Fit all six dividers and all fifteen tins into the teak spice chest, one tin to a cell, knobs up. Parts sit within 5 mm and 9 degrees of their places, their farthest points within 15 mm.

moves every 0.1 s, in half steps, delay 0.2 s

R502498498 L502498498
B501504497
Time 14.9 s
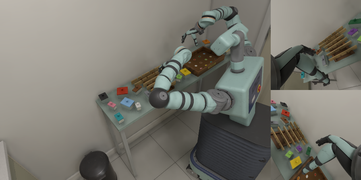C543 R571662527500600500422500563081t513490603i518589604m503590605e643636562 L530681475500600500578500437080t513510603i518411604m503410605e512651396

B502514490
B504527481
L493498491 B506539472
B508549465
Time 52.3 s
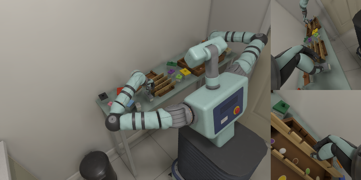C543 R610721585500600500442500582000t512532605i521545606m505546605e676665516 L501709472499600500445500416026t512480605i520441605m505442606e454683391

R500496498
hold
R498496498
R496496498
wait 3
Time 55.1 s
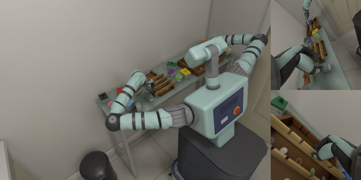C543 R609729585495600502446495584000t512534604i521544606m506545605e677666516 L501709472499600500445500416026t512480605i520441605m505442606e454683391

R504528499
R502526498
R502524498
R502524498
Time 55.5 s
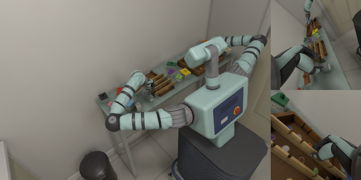C543 R609733585495600502446495584000t511534604i520544606m505545605e676668517 L501709472500600500446500416026t512480605i520441605m505442606e454683391

R502518498
hold
hold
R502506498t505526487i496485493m499488494 L489494495
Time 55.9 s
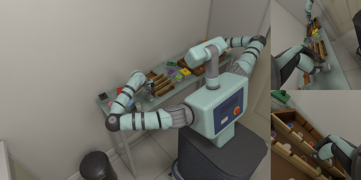C543 R609736585495600503446495584000t511534604i520544606m505545604e676669517 L501709471500600500446500416026t512480605i520441605m505442606e454683391

R500502498t502509497i499495498m500496498 L476490485
R500500498t500499500i500501500m500501500 L459490473
R500498498t500499500m500501500 L446494463
R500496498t500499500i500502500m500502500 L445496459
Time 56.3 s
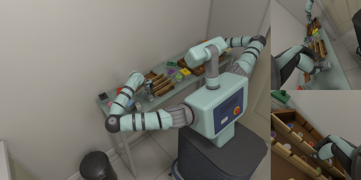C543 R609736585495600502446495584000t511533604i520545606m505546605e676669517 L497708469500600500445500416026t512480605i520441605m505442606e454681384

R500490498t500499500i500502500m500502500 L449498461500500498500
R500474498t500495500i500508500m500506500 L459502471
R497456494t501489499i500512499m500511500 L472506480
R481446477 L487504488
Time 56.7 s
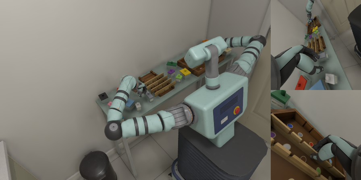C543 R609734585495600502446496584005t511530605i520547606m505548605e676668517 L485708461501600500445501416026t512480605i520442605m505442606e458676371

R459444458t501493500
R443458440
R430474431498498498500 L500498498
R427486426t501500500
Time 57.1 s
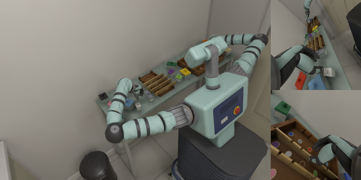C543 R603724579495600502446495584026t512520604i520558605m505559605e676664516 L482709460501600500445500416026t512480605i520441605m505442606e459675370

R427492424e474518529
R425492424498498500500e465520536
R425492424
R427494426498498500500
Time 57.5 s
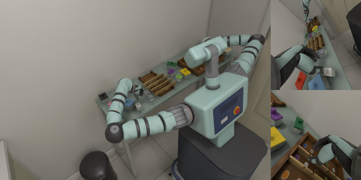C543 R587721562497600502445497583027t513520604i520559605m505559605e671668521 L482709460501600500445500416026t512480605i520441605m505442606e458675370

R427494426
R427494424498498498500
R427494424
R427494426
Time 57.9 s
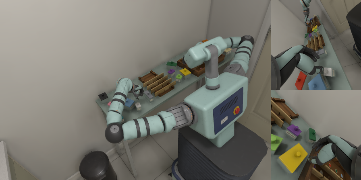C543 R570720546497600501444498583026t513520604i520559605m505559605e657675531 L482709460500600500445500416026t512480605i520441605m505442606e459675370

R427494424
R427492424498498500500
R427494426
R429496426500498498500
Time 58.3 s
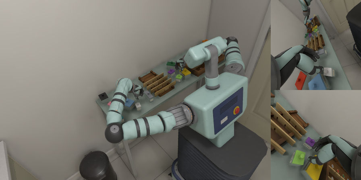C543 R554719529498600501443499582026t513520604i520559605m505559605e634677539 L482709460500600500445500416026t512480605i520441605m505442606e459675370

R432498429
R438508436498498500500
R445518443
R461528457
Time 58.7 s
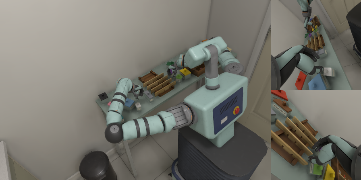C543 R538719513500600501442500582026t513520604i520559605m505559605e609674537 L482709459501600500445500416026t512480605i520441605m505442606e459675370

R479536473
R493528489
R500514498
R502504500
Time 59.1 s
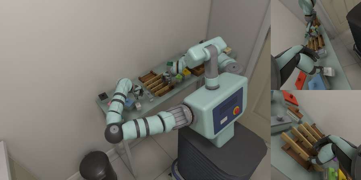C543 R530727505500600500442500581026t513520604i520559605m505559605e599678535 L482709459501600500445500416026t512480605i520441605m505442606e459675370

hold
hold
hold
hold
hold
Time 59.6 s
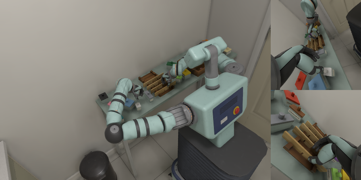C543 R529728505500600500442500581026t513520604i520559605m505559605e599679535 L482709459501600500445500416026t512480605i520441605m505442606e459675370

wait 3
R506498499 L504498501
hold
hold
L504496499
hold
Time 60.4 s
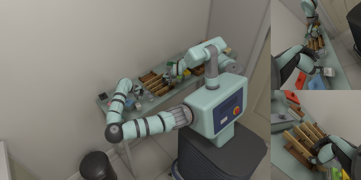C543 R530728505500600500442500581026t513520604i520559605m505559605e600679535 L482709460501600500445500416026t512480605i520441605m505442606e458675370

R502498500t500502500i500498500m500498500
R502506500t500504500i500496500m500496500
R504516499
R504520499t500504500i500496500m500496500
R502518500t500503500i500496500m500496500
R502518500t500503500i500496500m500496500
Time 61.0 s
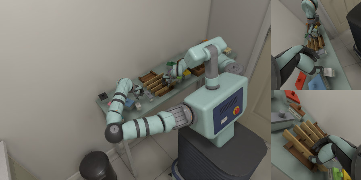C543 R530731505500600500442500581020t513523604i520555605m505555605e600681535 L482709460501600500445500416026t512480605i520441605m505442606e458675370

R504516499t500503500i500496500m500496500
R504508501t500503500i500496500m500496500
R502500500t500504500i500496500m500496500
Ri500496500m500496500
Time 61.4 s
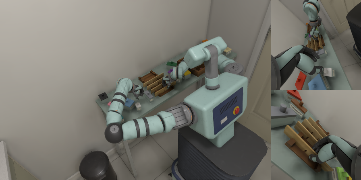C543 R530735505500600499442500581011t513527604i520550605m505551605e600684535 L482709460501600500445500416026t512480605i520441605m505442606e458675370

Rt499504500i500496500m500496500
Rt499504500i500495500m500496500
Rt500502500i500495500m500495500
Rt500502499i499499499m500499499
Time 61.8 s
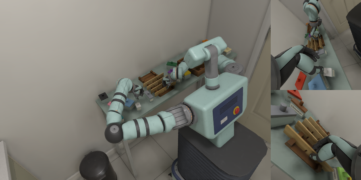C543 R530735505500600500442500581004t513530604i520546605m505546605e600684535 L482709460501600500445500416026t512480605i520441605m505442606e458675370

Rt501507497i498498498m500498498
R504496499t501511496i498496498m500497497
R504490499i499496498m500496498
R502474498i499495498
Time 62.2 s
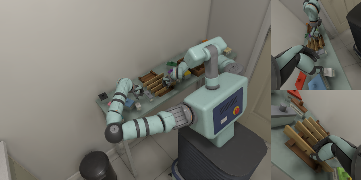C543 R530735505500600499442500581002t513531604i520545605m505545605e600684535 L482709460501600500445500416026t512480605i520441605m505442606e458675370

R502456498
R506436503500502500500
R513420508500506500500
R531418524500514500500e532442502
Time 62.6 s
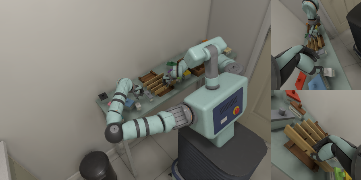C543 R530729505500600500442500581001t513532604i520545605m506545605e600677535 L482709460501600500445500416026t512480605i520441605m505442606e458675370

R549426541500522500500
R566450555500528500500
R576474564500534498500
R580492567500538498500
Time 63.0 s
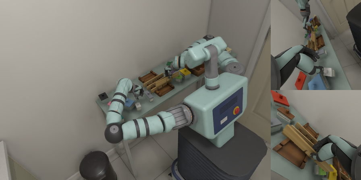C543 R538712512499600500453500588001t513532604i520545605m506545605e612664536 L482709460501600500445501416026t512480605i520441605m505442606e458675370

R580502569500538500500e578498502
R580504569500536500500e575506497
R580506569502538498500e573504495
R580506567502538498500
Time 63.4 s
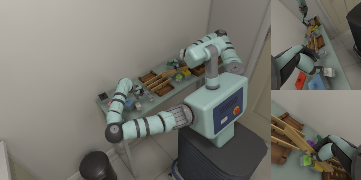C543 R555711527499600499479501598001t513532604i520545605m506545605e630662537 L483710460501600500445501416026t512480605i520441605m505442606e458675370

R580508567500536498500
R580506567500536500500
R580506567500538500500
R580506569502538498500
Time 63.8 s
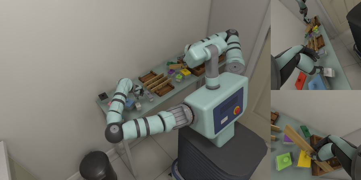C543 R572713542499600499507501600001t513532604i520545605m506545605e646662533 L483709460501600500445500416026t512480605i520441605m505442606e458675370

R578506566502536498500
R578504566502536500500
R578506566502536500500
R578506564500536500500
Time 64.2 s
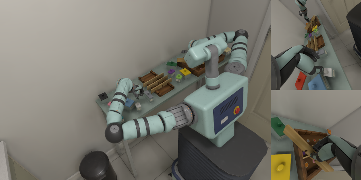C543 R589715558499600500535501594001t513532604i520545605m506545605e657663529 L483709460501600500445500416026t512480605i520441605m505442606e458675370

R578504566500538498500
R578504566502536498500
R576506564502536500500
R575504562502536500500
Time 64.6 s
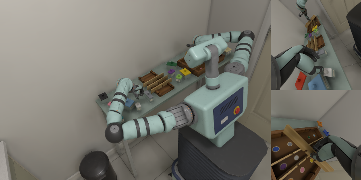C543 R606716573499600500560501580001t513532604i520545605m506545605e663664526 L483709460501600500445500416026t512480605i520441605m505442606e458675370

R571504560502532498500
R562506554502528498500
R551508545502524500500
R535510529502516500500m499495497
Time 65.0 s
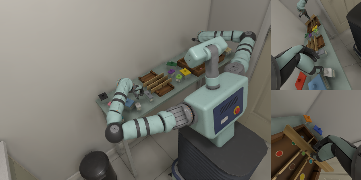C543 R623718587499600500578501562001t513532604i520545605m506545605e663665526 L483709460501600500445500416026t512480605i520441605m505442606e458675370

R517512512502508498500
hold
hold
hold
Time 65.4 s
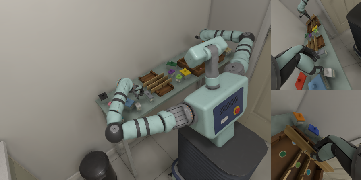C543 R629721593499600501585500553001t513532604i520545605m505545604e662667527 L483709460501600500445500416026t512480605i520441605m505442606e458675370

R500498498
R500498498
hold
hold
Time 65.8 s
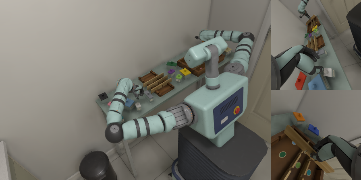C543 R629721593500600501585500553001t513532604i520545605m505545604e662667527 L483709460501600500445500416026t512480605i520441605m505442606e458675370

hold
hold
R498496498
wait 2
R501496496
hold
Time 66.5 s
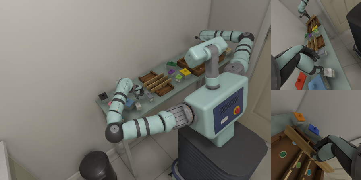C543 R628721593500600501585500553001t513532604i520545605m505545604e662667527 L483709460501600500445500416026t512480605i520441605m505442606e458675370

Rm500496498
R500498498500496500500
R500502498498492498500
R500504498499490496500
R500504498499488496500
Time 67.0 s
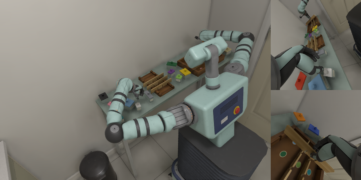C543 R628721593500600501583500555001t513532604i520545605m505545604e663667527 L483709460501600500445500416026t512480605i520441605m505442606e458675370

R500502498498490498500
R500500498500494498500
R500502498500496498500
R500504498
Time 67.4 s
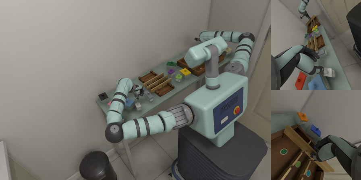C543 R628723593502600500579498561001t513532604i520545605m505545604e663667527 L483709460501600500445500416026t512480605i520441605m505442606e458675370

R500508498
R500514498
R500510500
R500504502502500502500
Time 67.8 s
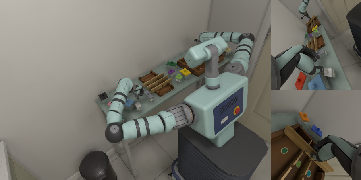C543 R628725593503600500578497562001t513532604i520545605m505545604e663668527 L483709460501600500445500416026t512480605i520441605m505442606e458675370

R500504498505500505500
R501504494507500505500
R501502496505500505500
hold
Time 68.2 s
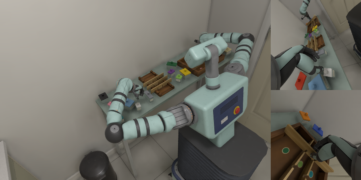C543 R628727593501600503578497562001t513532604i520545605m505545604e664668527 L483709460501600500445500416026t512480605i520441605m505442606e458675370

hold
R502498498
R502494498
R504484499502502502500
R504478499503502504500
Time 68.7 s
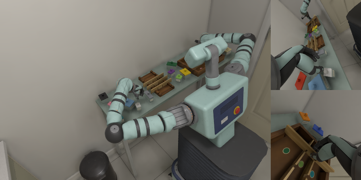C543 R628727593500600504578498562001t513532604i520545605m505545604e664668526 L483709460501600500445500416026t512480605i520441605m505442606e458675370

R502492496503500504500
R502510496
R504512497
R503506494498500500500
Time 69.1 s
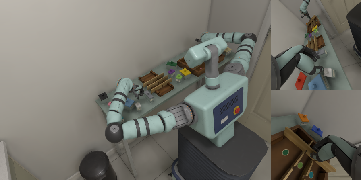C543 R629726593497600506579499562001t513532604i520545605m505545604e666668525 L483709460501600500445500416026t512480605i520441605m505442606e458675370

R501504496494500497500
R500504500493500495500
R500502498495500495500t499509497i499496499m500497499
hold
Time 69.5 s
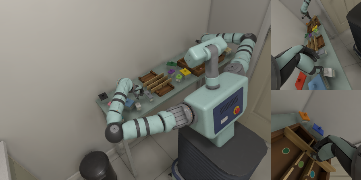C543 R629728593498600503579499562001t514532604i520545605m505545604e664668526 L483709460501600500445500416026t512480605i520441605m505442606e458675370

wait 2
Rt499504499i500497499m500498499
R502496498t500499500i500500499m500499500
Ri500501500m500501500
Rt500499500i500502500m500502500
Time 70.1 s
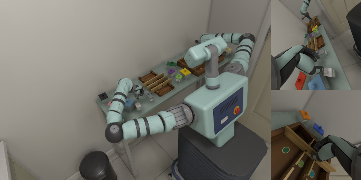C543 R629728593500600502579499562002t513531604i520546605m506546605e664668527 L483709460501600500445500416026t512480605i520441605m505442606e458675370

R500496498496502498500t500499500i500503501m500503500
R500496498492502497500t500498500i500503500m500503500
R498496500490502497500t500495500i500506500m500506500
R498498498490502497500
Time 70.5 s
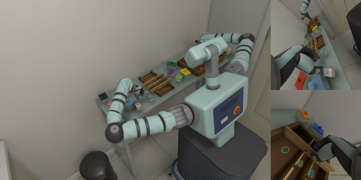C543 R629728593501600499579500561007t513529604i520549606m506548605e663669527 L483709460500600500445500416026t512480605i520441605m505442606e458675370

R500496498493502495500t499497500
R500496500494502497500
R500496498496502499500
hold
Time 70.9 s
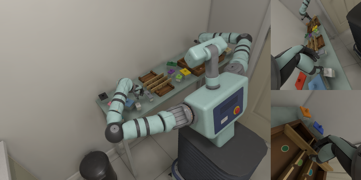C543 R628728593504600492580502560016t513525604i520553605m506553605e660669529 L483709460501600500445500416026t512480605i520441605m505442606e458675370

hold
hold
R500496500500498500500t500505500i500494500m500496500
hold
Ri500494499m500496500
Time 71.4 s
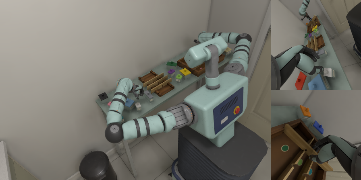C543 R629728593504600491580502560014t513526604i520553606m506553605e660669529 L483709460501600500445500416026t512480605i520441605m505442606e458675370

Rt500504500i500494499m500495500
Rt500504500i500495500
Rt500504500i500498500m500495500
Rt500499500i499501500m500495500
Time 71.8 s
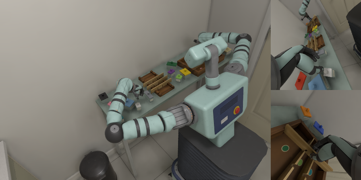C543 R629728593504600491580502560003t513531605i521546606m506547605e660669529 L483709460501600500445500416026t512480605i520441605m505442606e458675370

Rt500504499i499497499m499499499
R499494496504500501500t501509497i498494498m499497498
R499492496506500501500t501515494i498492497m499495496
R501490496506500503500
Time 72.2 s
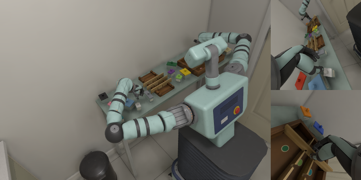C543 R628728593504600492580501560002t513531605i520546606m505546605e660669529 L483709460501600500445500416026t512480605i520441605m505442606e458675370

R501488496i498492497m500494497
R501486496504502502500t502513495
R501484496506502503500
R501478496
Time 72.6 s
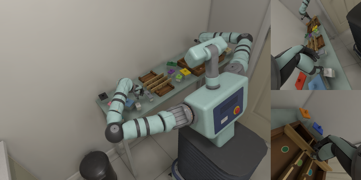C543 R628726593502600496580501560000t513532604i520545605m506546605e662669528 L483709460500600500445500416026t512480605i520441605m505442606e458675370

R502478496502500500500
R502486496
hold
hold
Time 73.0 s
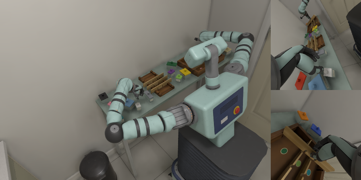C543 R628723593502600498580500560000t513532604i520545606m506545605e663667527 L483709460501600500445500416026t512480605i520441605m505442606e458675370

R502494498504498501500
R502494496508498501500
R501494496508498501500
R501498496506498501500
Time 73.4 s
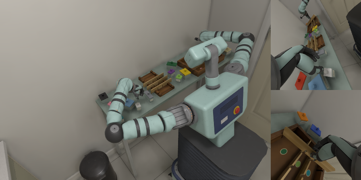C543 R629723593501600501580498560000t513532604i520545606m506545605e664667527 L483709460501600500445500416026t512480605i520441605m505442606e458675370

R502508496
R502516498t500513495
R498512502502500500500
R498506504
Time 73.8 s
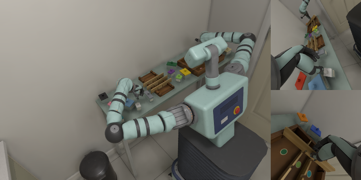C543 R629725593501600503579497561000t513532604i520545606m506545605e664668526 L483709460500600500445500416026t512480605i520441605m505442606e458675370

R500506500506500503500
R501506494507500507500
R503502494505500505500
hold
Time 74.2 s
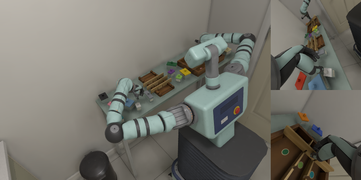C543 R629727593499600507580497561000t512532604i520545606m506545605e665668526 L483709460501600500445500416026t512480605i520441605m505442606e458675370

hold
R500498498497500496500t502516494i498490496m499492496
R501498496495500493500t503526487i497485493m498488493
R500506498t505532482i496482491m498485491
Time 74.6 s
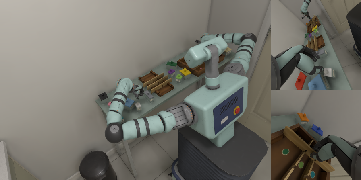C543 R629727593500600507579496561000t513532604i520545606m506545605e665668526 L483709460501600500445500416026t512480605i520441605m505442606e458675370

R502514498
R502520498i499481490
R502524498t504531482i497482491m499485491
R502524498
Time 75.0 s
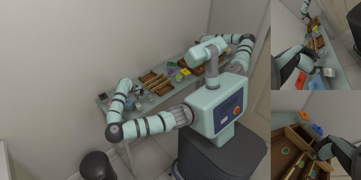C543 R628730593501600506579495561000t513533604i519545605m505545604e664669527 L483709460501600500445500416026t512480605i520441605m505442606e458675370

R500522498
R500522498
R502520498502500500500
R502514498
